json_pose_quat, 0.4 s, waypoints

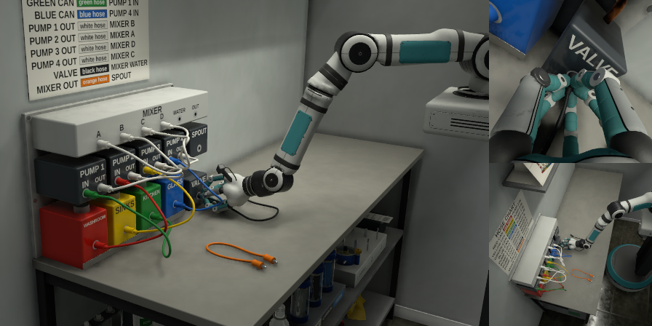R 755 290 41, 93 2 -38, -9 -96 -28, 10, tips 0 -13 144, 11 -4 142, 7 9 143, -8 12 144, -14 -3 143. Base. Camera -109 1666 641, 45 -84 -29, -88 -48 3
{"arm": {"position": [0.755, 0.290, 0.041], "rotation": [0.090, -0.822, 0.116, -0.550], "gripper": 0.010, "thumb": [0.000, -0.013, 0.144], "index": [0.011, -0.004, 0.142], "middle": [0.007, 0.009, 0.143], "ring": [-0.008, 0.012, 0.144], "little": [-0.014, -0.003, 0.143]}, "base": [0.000, 0.000, 0.000]}

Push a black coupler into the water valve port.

{"arm": {"position": [0.752, 0.289, 0.040], "rotation": [0.089, -0.819, 0.120, -0.554], "gripper": 0.012, "thumb": [0.000, -0.015, 0.144], "index": [0.013, -0.004, 0.142], "middle": [0.007, 0.010, 0.143], "ring": [-0.009, 0.013, 0.144], "little": [-0.015, -0.004, 0.143]}, "base": [0.000, 0.000, -0.001]}
